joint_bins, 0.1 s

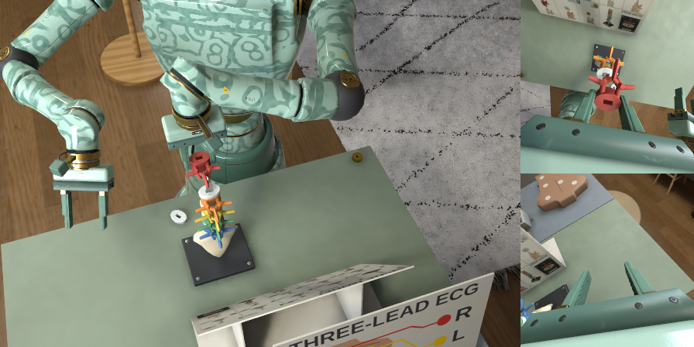R joints 67 40 -65 107 63 -88 -102, 593 -172 223, 64 10 -76, 15 -99 0, 61. L joints 95 17 -72 92 140 -138 -25, 475 50 337, 0 1 -100, 47 -88 -1, 41. Torso joints 326. Base. Camera 1144 300 1218, -59 -11 -80, -19 98 0

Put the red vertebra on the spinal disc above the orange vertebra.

128 128 128 128 128 128 128 141 127 129 129 126 127 127 125 72 128 128 128 128
